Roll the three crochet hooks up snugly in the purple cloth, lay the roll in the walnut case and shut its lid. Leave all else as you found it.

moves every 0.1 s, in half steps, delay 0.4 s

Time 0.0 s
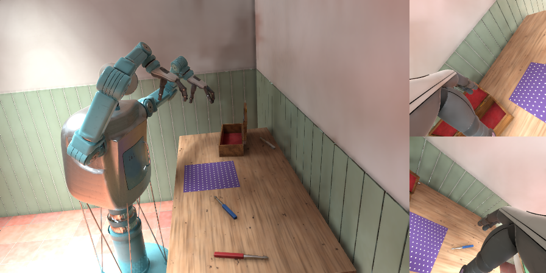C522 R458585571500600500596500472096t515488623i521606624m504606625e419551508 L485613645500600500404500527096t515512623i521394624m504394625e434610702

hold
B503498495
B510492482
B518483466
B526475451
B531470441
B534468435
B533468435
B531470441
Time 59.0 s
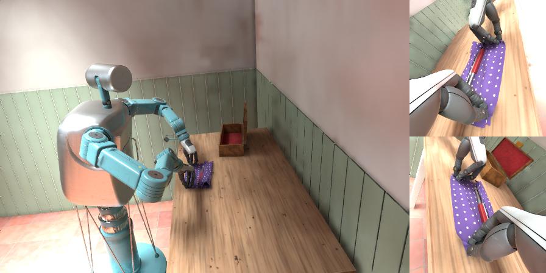C522 R462693570500600500572500569000t515537625i521550626m504549626e443636480 L464693621500600500434500575000t515463625i521451625m504451626e416632703

R516474501501500510500m501496498e509470501 L518472497501500510500t501487495i499508497m501504498
R513476501500500507500 L515476498500500507500
L508488498500500504500
Lt500499500i499499500m500497500
L500500500
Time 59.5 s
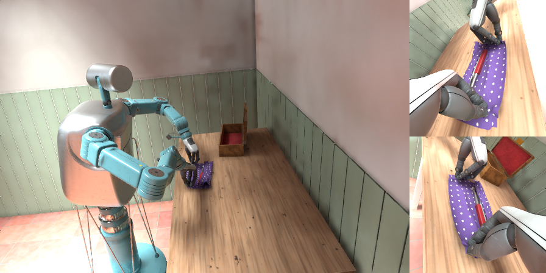C522 R464691570495600500572504569000t515538625i521549625m503547625e444634480 L467690621495600500434497575000t515459625i521450625m504453625e418631702

hold
Lt501496498i500502499m500499499
hold
Li500503499
Lt501495499i500504499m500501500
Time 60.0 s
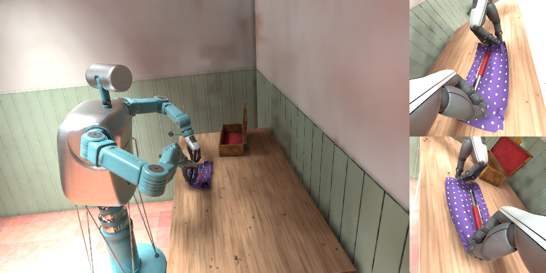C522 R466688570493600500572505569000t515538625i521549625m504547626e445630480 L468688620492600500434495575000t515459625i521449626m505451626e420629701

hold
L500500500501498498500
L494504501500496496500t500501499i499498499m500495500
L489508503498494492500t500511500i500487501m500486501
L487510502497492489500t500516500i501484500m500480502
L487510502499490490500i500486500m500486500
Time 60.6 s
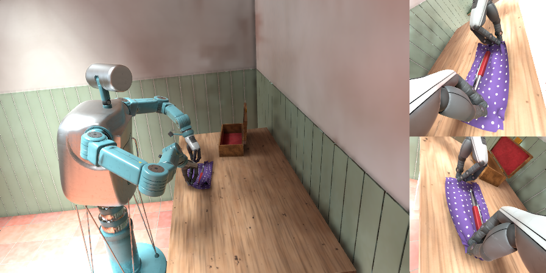C522 R465688570493600500572505569000t515538625i521549625m504547626e445630480 L468688621492600500434495575000t515458625i522449626m504450625e420629701

L491512499500494493500t500509500
L496514500
L497518501499498497500
L499518502
L500512500500500500500
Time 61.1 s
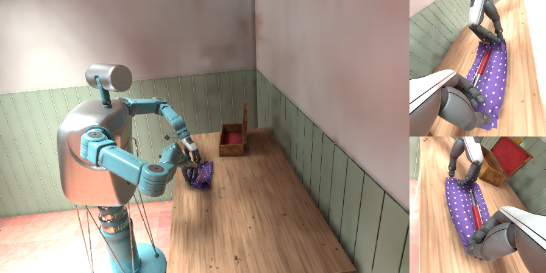C522 R465688570493600500572505569000t515538625i521549625m504547626e445630480 L466690621500600499429501571024t515472625i522434626m504432626e417631703

hold
hold
Lt500498500i500501500m500501500
L501504498t500493500i500506500m500505500
L502504497
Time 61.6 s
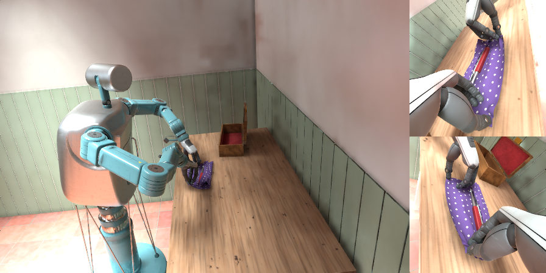C522 R465688570493600500572505569000t515538625i521549625m504547626e445630480 L465693621502600499429502570028t515475625i521432626m504431625e416633703

L505506496502500501500i500506500m500505500
L505506496t500493499i500506500m500505500
L505506496t500493499i500506500m500505500
L505506496i500506500m500505500
L504506498t500494500i500507500m500505500e507496497
L503504499i500506500m500505500
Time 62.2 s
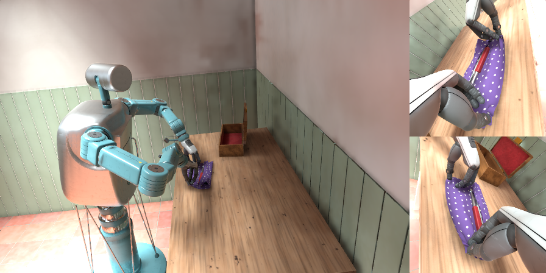C522 R465688570493600500572505569000t515538625i521549625m504547626e445630480 L466693620501600500429501570020t515472625i521438626m504436625e417633702

L503506499t500496500i500507499m500505500
L502506497t500495500i500507498m500505500
Lt500494500m500505500
Lt501493500m500505500
Lt501490499m500506500
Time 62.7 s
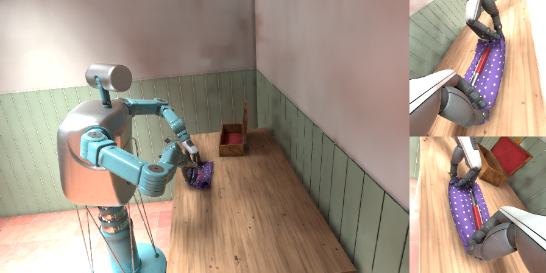C522 R465688570493600500572505569000t515538625i521549625m504547626e445631480 L467693619501600500429501570004t515464625i521446626m504444626e418633701

L503506499499500502500t501490498
L507498500501502506500t501487496i499505498m500502498
L513486498501502510500t502481493i498510496m500504496
L515476498501502510500t503476491i498514494m500506496
L513474498501502510500
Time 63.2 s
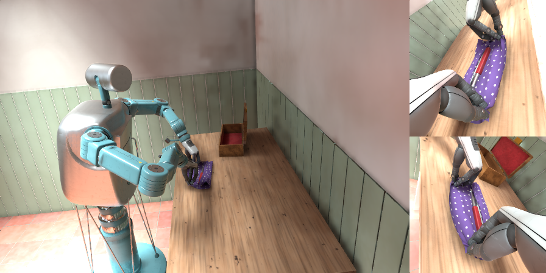C522 R465688570493600500572505569000t515538625i521549625m504547626e445630480 L467693619501600500429501570000t514463626i522450625m504450626e419633701

L507484500
R500500500 L503494499i495512495
hold
hold
hold
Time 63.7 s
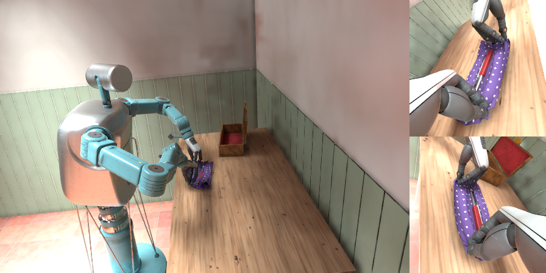C522 R465688570493600500572505569000t515538625i521549625m504547626e445630480 L470689619493600501430495571000t514460625i525451625m503451625e422630699

hold
hold
R513496498502500513500 L512496500500502512500
R527492498501500524500t502518494i499490496m500495497 L526490500500504523500
R539488498500500531500t502519493i498488495m500494497 L538486500500506531500
R540488499500500533500t502520493 L539486498500506533500
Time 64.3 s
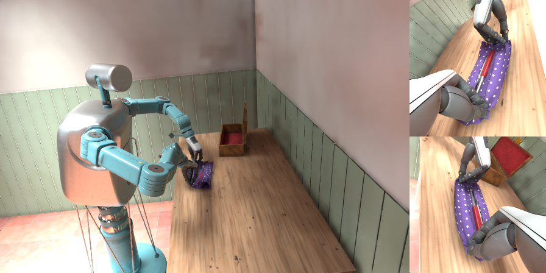C522 R465688570493600500572505569000t515538625i521549625m504547626e445630480 L470688619492600501430494571000t513460625i523451625m503451626e423630699

R540490499502500534500 L539488498499506535500t504479493
R539494498502500534500 L536494499499504535500
R539500498502502534500 L534500498501502536500
R536504499502502534500 L534504498502500534500
R534506498502500532500 L532506498502498532500
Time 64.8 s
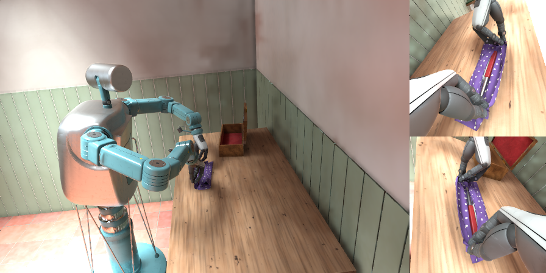C522 R472686570472596500569520569000t514539625i520550625m503547625e447626483 L476686619472596501435480574000t513459625i523451625m503451626e431628693

R534508498501500529500 L531508500502498527500
R532512498501500524500 L531512500502500523500
R529514499500500519500 L532514498501500517500
R527514498500500514500 L529516499502500515500
R524514499500500512500 L523516500502500513500
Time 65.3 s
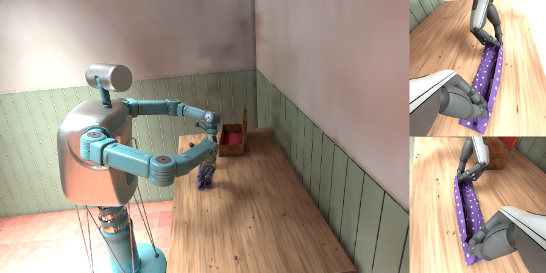C522 R481685569444583502560539570000t514539625i519550625m503547625e452628492 L484685618443582502446461575000t513459626i523451625m503450626e442629678

R514510500500500507500 L514510500
hold
hold
hold
hold
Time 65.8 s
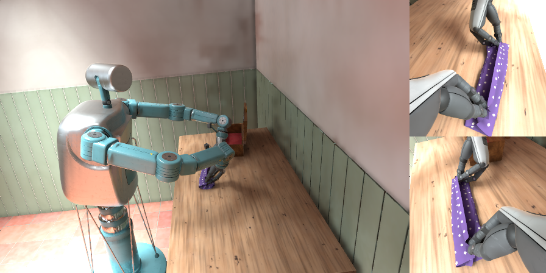C522 R488688569430572503552548570000t514539625i519550625m503547626e455632505 L491688618430571503454452574000t513459626i523451625m503450626e449630660

hold
hold
hold
hold
hold
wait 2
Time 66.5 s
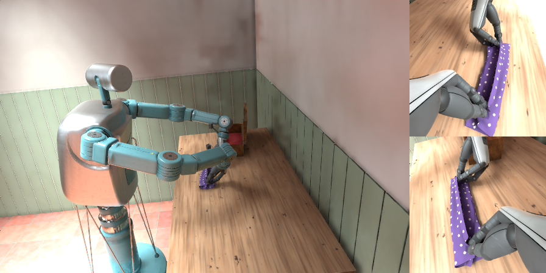C522 R488689569430571503552549570000t514539625i519550625m503547626e455632506 L491688618430571503454451574000t513459626i523451625m503450626e450630658

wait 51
R503490499 L500492500
R504482498 L499486502
R508480498 L501482503
R513484498 L502484501
R519490500 L509488501499500502500
R522496499 L513494501
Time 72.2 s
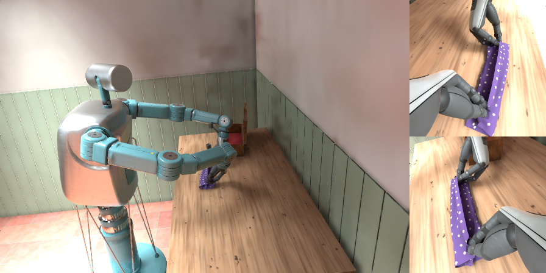C522 R488687569430571503552549570000t514539625i519550625m503547626e455632506 L491687618430571503454451574000t513459626i523451625m503450626e450630658

R522504499 L513504498
R519510500 L511512497
R516516501 L508514498
R513516498 L507514500
R508512498 L504510500
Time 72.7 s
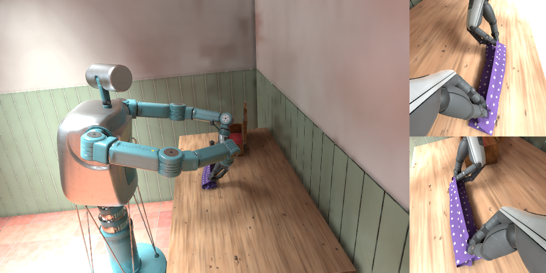C522 R493685568430571503552549570000t514539625i519550625m503547626e456630509 L493685618429571503454451575000t513459626i523451625m503450626e450629656

hold
hold
hold
hold
hold
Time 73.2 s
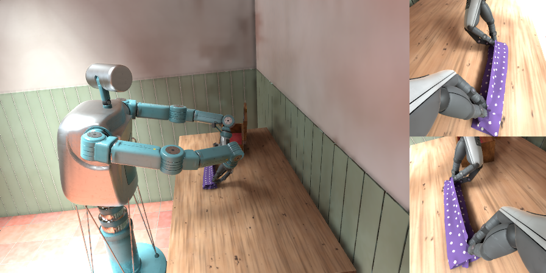C522 R496688568429571503552549570000t514539625i519550625m503547626e456631516 L495688618429571503454451575000t513459626i523451625m503450626e451629649

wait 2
R500498500 L500498500
R500496500t503514495i501492497m501498498 L500496500t503485494i497508496m501504497
R500494500t502501498i502506501m500509500 L500494500t503499498i499495501m501493499
R500492500500502500500t501489499i501516500m501515500 L502494501501498498500t502512499i499484501m501485500
R503492499495510492500t501486500i500513499m501518500e500486467 L503494502505490492500t503515499i500481501m501485499
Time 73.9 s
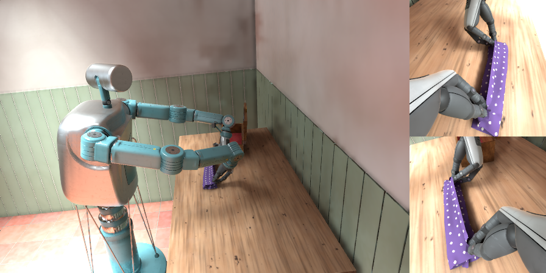C522 R496688568430571503552549570000t514539625i519550625m503547626e456631516 L495688618429571503454451575000t513459626i523451625m503450626e451629649

R507494500490520482500t500486501i500515499m501514500 L505494503509480482500t502516500i499480500m501487500e483490591
R507494497486528473500i500508500 L507494504511472471500t501508500i499491499m500493500
R502490497483534466500t500497500 L505492503512466465500t500503500
R498488496483538463500 L501490506513462461500m500499500
R491488499484540462500 L496490507513460461500
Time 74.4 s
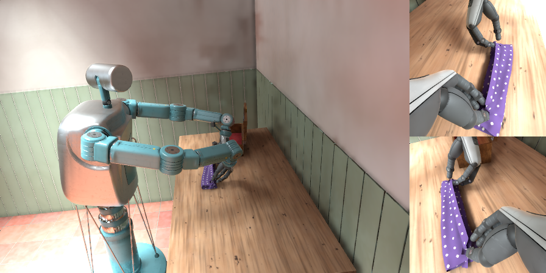C522 R497686568433574504557548566018t515530624i521562625m504563625e457629513 L496686618432574502449451571018t515470624i522437626m504436625e451629654

R486490500484540462500 L491488506513460461500
R479490499483540463500 L489488507514460462500
R477490500483540463500 L485490509514460462500
R476490501483540463500 L485490509514460462500
R480492502485536467500 L488490509512466465500
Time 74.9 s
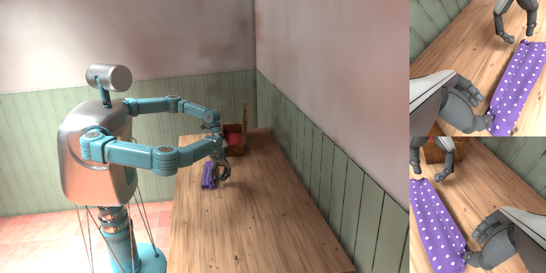C522 R498685568459591509585535539028t515525624i521569625m504568625e454621496 L498685619458591495419465546029t515475624i521431626m504432625e443623679

R486492500488528474500 L491494506508474472500
R493496500493516484500 L493498503505484484500
hold
hold
hold
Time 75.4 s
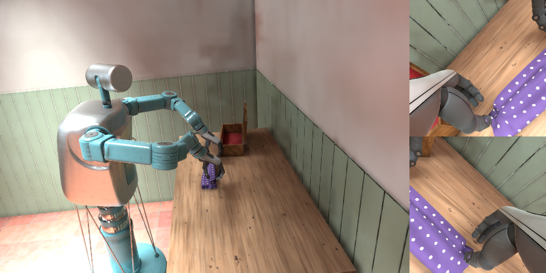C522 R493682567495600502600505500028t515525624i521569625m504568625e455616495 L495682622495600499401496509029t515475624i521431626m504432625e437620688

hold
hold
R499512502 L500510500
R499524502500498500500e501508506 L497524501500498500500e501506498
R499534502e501512506 L496534502
R500534500 L497534501
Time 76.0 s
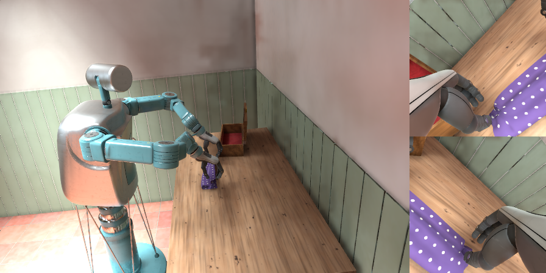C522 R493682567500600500600500496028t515525624i521569625m504568625e455616498 L495682623500600500400500504029t515475624i521431626m504432625e437621688

R500532500 L498530499
R500526500 L500526500
R500520500 L500522500
R500516500 L500518500
R500510500
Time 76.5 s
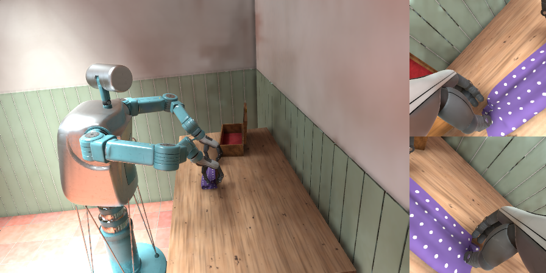C522 R492689567500600500600500497028t515525624i521569625m504568625e456619499 L494689623500600500400500504029t515475624i521431626m504432625e437623688

hold
Rt500501500 Lt500499500
hold
hold
Rt500505500i500495500m500495500 Lt500495500i500506500m500505500
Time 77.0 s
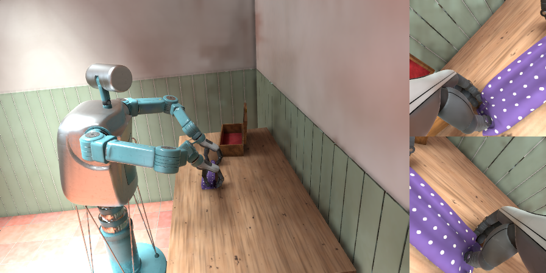C522 R492693568500600500600500497028t515525624i521569625m504568625e455622499 L494693623500600500400500504028t515475624i521431626m504432625e437626687

R498504499 L499502502
Ri500495500m500495500 Lt500495500i500506500m500505500
Rt500505500i500495500m500495500 L498502499t500496500i500506500m500505500
R499504497i500495500m500495500 L498502499t500496500i500506500m500505500
R498504499t500505500i500495500m500495500 Lt500495500i500506500m500505500
R498504499t500505500i500495500m500495500 L499502502t500495500i500506500m500505500
R498504499t500505500i500495500m500495500 L497504501t500495500i500506500m500505500
R498504499t500506500i500494500m500495500 Lt500495500i500507500m500505500
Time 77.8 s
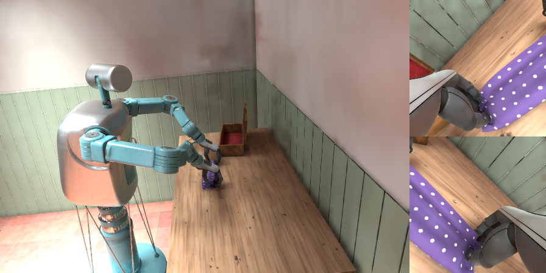C522 R492693568500600500600500497019t515529624i521563625m504562625e455622499 L494693623500600500400500503017t515470624i521438626m504437625e436626687

Rt500506500i500494500m500495500 Lt500494500i500507499m500505500
Rt500506500i500494500m500495500 Lt500494500i500507498m500505500
Rt500507500i500493499m500495500 Lt500493500m500505500
Ri500495498 Lt500498499m500506500
R499504497t501511496i499492497m500497498 L499502502t501490497i499506498m500502499
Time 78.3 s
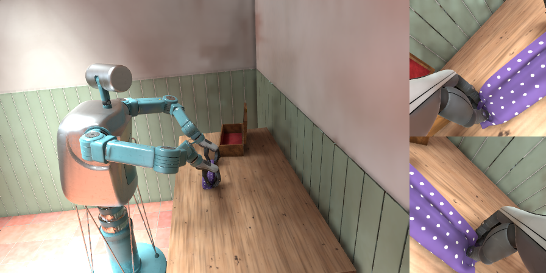C522 R491693568500600500600500497006t515534625i521555626m504555626e455622499 L493693623500600500400500504003t515464625i521447626m504445626e436626687

R493494496t502518494i499488496m500494497 L495494504t502483494i498511496m500503498
R489482495t502523491i498485494m501493496 L491480504t502477492i498515494m500504497
R487472499 L487470502
R484468499e500476496 L485468502
R486470500 L485470502i494510495
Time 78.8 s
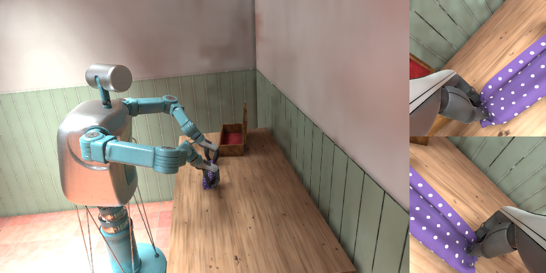C522 R491693568500600500600500497000t515537626i521551626m504550626e455622499 L493693623500600500400500504000t515463625i522450626m504452626e436626687

R486470500 L486470500
R486470500 L486470500m501505497
R486472500 L487472502e497478508
L491484499e500484504
R497496501
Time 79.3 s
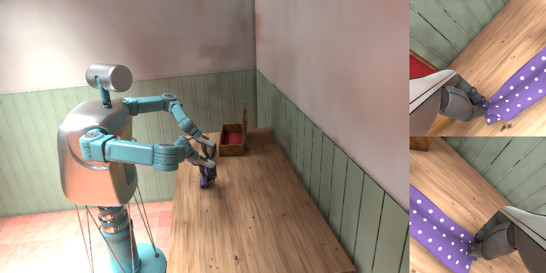C522 R488686567500600500600500497000t513537626i518551625m505550626e455618497 L489686623500600500400500504000t513457624i526453625m504451625e435623690

L500500500
hold
hold
hold
hold
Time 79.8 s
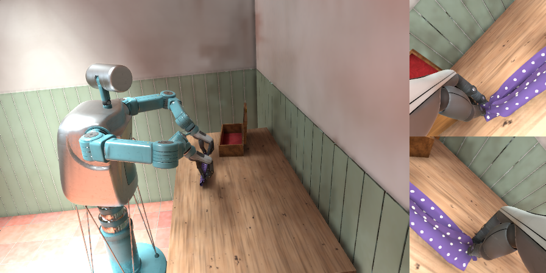C522 R485681567500600500600500497000t513537626i518551625m505550626e455615497 L487681623500600500400500503000t513456624i526452625m504451625e434620691

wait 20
R499498497
L499498497 B500501500
R499500494 L499498494 B501502500
R500500493 L498500492 B501503500
R499500490 L499500490 B501505500
R497500489 L497500489 B501506499
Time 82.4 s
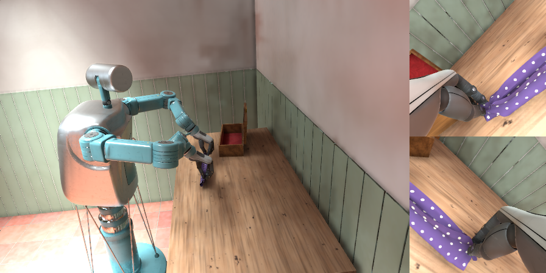C522 R485681567500600500600500497000t513537626i518551625m505550626e455615497 L487681623500600500400500504000t513456624i526452625m504451625e434620691

R497500486 L496500488 B501507499
R496500483 L496500483 B502508500
R497500482 L497500482 B502509500
R498500480 L498500480 B502510499
R498500477 L495500478 B502511499
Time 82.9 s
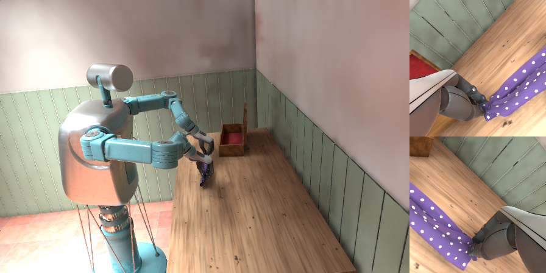C522 R485681567500600500600500497000t513537626i518551625m505550626e455615497 L487681623500600500400500504000t513456624i526452625m504451625e436620692

R496498476500498500500 L494500475 B503512499
R494500475e489490476 L494500475 B503513500
R495500474 L495500474500498500500 B503513500
R495500471 L494500472 B503514499
R495500471 L495500471 B503514499
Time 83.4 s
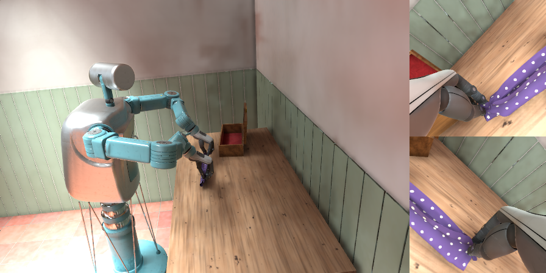C522 R485681567500600500600500496000t513537626i518551625m505550626e453615497 L487681623500600500400500504000t513456624i526452625m504451625e440621693

R495500471 L495500471 B503515499
R494498468 L493500470 B503516499
R494500468 L494500468e515498472 B504516499
R494500468 L494500468e515496472 B504516499
R495500466 L494500468 B503516499
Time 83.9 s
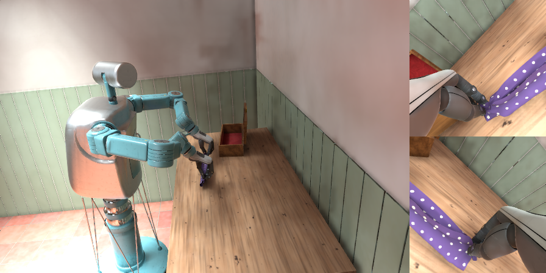C522 R485681567500600500600500497000t513537626i518551625m505550626e451614497 L487681623500600500400500503000t513456624i526452625m504451625e445622695

R494500468 L492500467 B503516499
R494500468 L492498467 B504516499
R495500466 L494500468 B504516499
R495500466 L496500469 B503515499
R493500470500498500500 L493498470 B503515500
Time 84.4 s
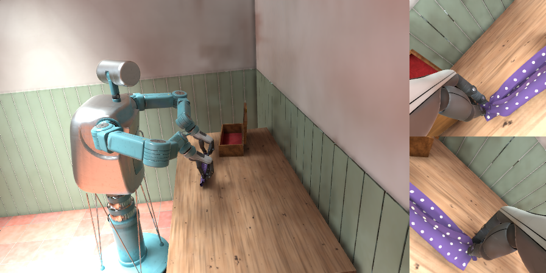C522 R485681567500600500600500496000t513537626i518551625m505550626e447614498 L487681623500600500400500504000t513456624i526452625m504451625e451623696

R493500470e475492475 L493498470 B503515500
R496500472 L495500471 B503515499
R496498472 L494500472 B503514499
R494500472 L494500472 B503513499
R494500475 L497500475500498500500 B503512499
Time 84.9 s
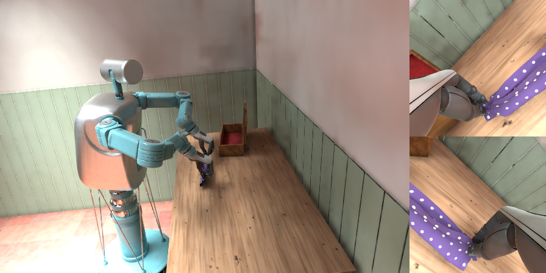C522 R485681567500600500600500497000t513537626i518551625m505550626e441614499 L487681623500600500400500504000t513456624i526452625m504451625e456624697

R496500476 L496500476e506496475 B503512499
R498500477 L495500478 B502511500
R497500479 L496500481 B502510500
R496500481 L494500482 B502509499
R498500485 L498498485 B502507499
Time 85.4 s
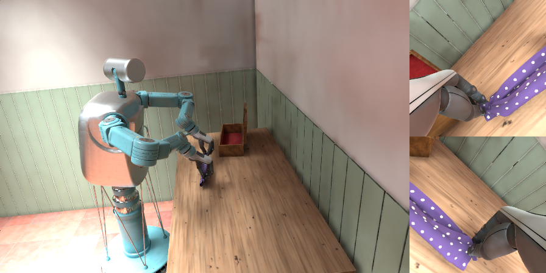C522 R485681567500600500600500497000t513537626i518551625m505550626e436613501 L487681623500600500400500504000t513456624i526452625m504451625e459625697

R498500487 L498498487 B501506500
R497500489 L497500489 B501506500
R496500491 L498500492 B501505500
R499500494 L499500494 B501503500
R500500496 L499500494 B500502500
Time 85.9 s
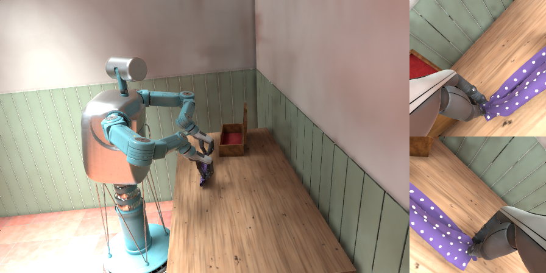C522 R485681567500600500600500496000t513537626i518551625m505550626e432613503 L487681623500600500400500503000t513456624i526452625m504451625e461625697

hold
hold
hold
hold
hold
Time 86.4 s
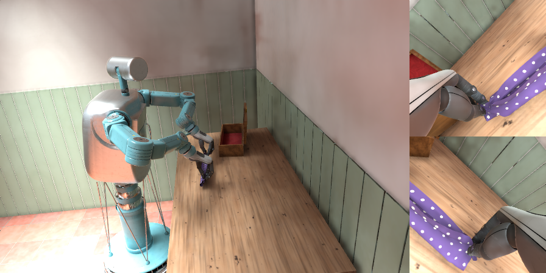C522 R485681567500600500600500497000t513537626i518551625m505550626e430613504 L487681623500600500400500504000t513456624i526452625m504451625e462625697

R506488513 L507488516
R515476526 L516476531
R525464544 L525464546
R530456554 L532456555
R530452558500502500500 L534452559500502500500
R530452558 L534452559
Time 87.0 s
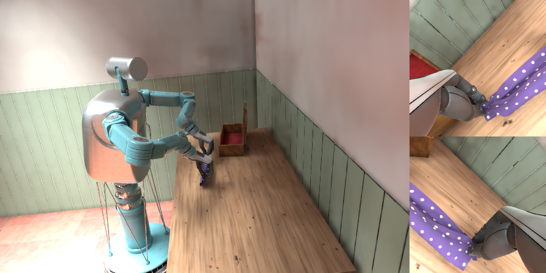C522 R485680568500600500600500496000t513537626i518551625m505550626e431613504 L487680624500600500400500503000t513456624i526452625m504451625e462625698

R530456561e552470553 L533458561e484468556
R531460564 L533460565e480470558
R529466570500502500500 L531466571500502500500e475478560
R530472577 L532472577e470484559
R530480587 L534480585500502500500e465488563
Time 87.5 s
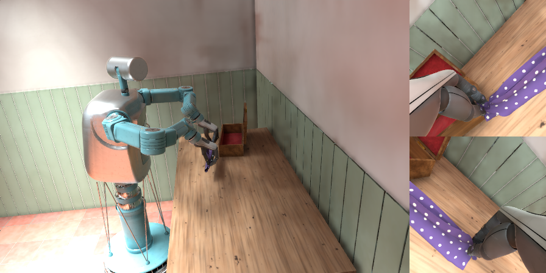C522 R492669582500600500600500496000t513537626i518551625m505550626e444608514 L495669638500600500400500504000t513456624i526452625m504451625e460619712

R530486592500502500500 L535486595500502500500
R529494598 L533494598500502500500
R526498599500502500500 L532498600500502500500
R526500599501502498500e527502600 L530502599500502500500
R526502599501504498500e520498604 L533500598500502500500
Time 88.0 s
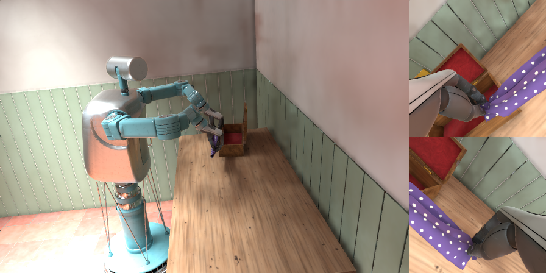C522 R501661601500600500600500494000t513537626i518551625m505550626e457602532 L504661658500600500400500506000t513456624i526452625m504451625e452613728

R526502599 L533500598500504500500
R526502599 L530500599
R525500596499502497500 L530502596501502498500e470496526
R524500590e493530599 L528502591501502498500
R521500572501502498500e490538581 L523500573
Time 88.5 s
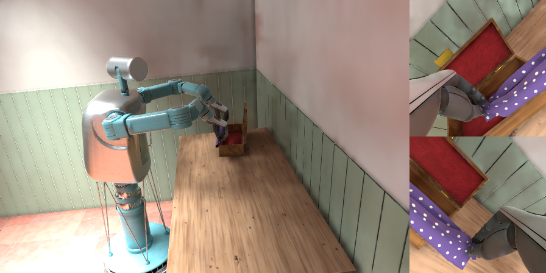C522 R508660628499600500600501492000t513537626i518551625m505550626e465602559 L512660684500600500400500508000t513456624i526452625m504451625e441613743

R516504550e490534557 L516500550
R509500524e494518529 L507498526
R503500507
L500498500
hold
